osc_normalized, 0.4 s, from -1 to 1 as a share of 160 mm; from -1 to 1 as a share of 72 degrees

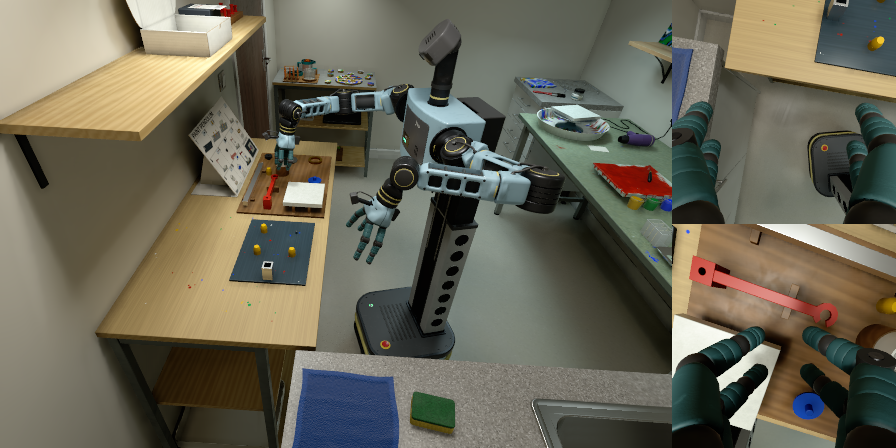R 548 -241 134, 19 5 -98, 9 -100 -3, 29, tips 19 -23 131, 19 23 131, -19 22 131, -19 -23 131. L 402 390 239, 42 -4 -91, -9 -100 0, 112, tips 19 66 131, 19 -66 131, -19 -66 131, -19 66 131. Base. Camera 648 1140 886, -19 -77 -60, -98 21 4

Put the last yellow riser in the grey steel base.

[0.223, -0.521, -0.026, -0.010, -0.140, -0.060, 0.48, 0.000, 0.000, 0.000, 0.000, 0.000, 0.000, 0.000, 0.000, 0.000, 0.000, 0.000, 0.000, 0.000, 0.000, 0.000, 0.000, 0.000, 0.000, -1.00, 0.000, 0.000, 0.000, 0.000, 0.000, 0.000, 0.000, 0.000, 0.000, 0.000, 0.000, 0.000, 0.000, 0.000, 0.000]
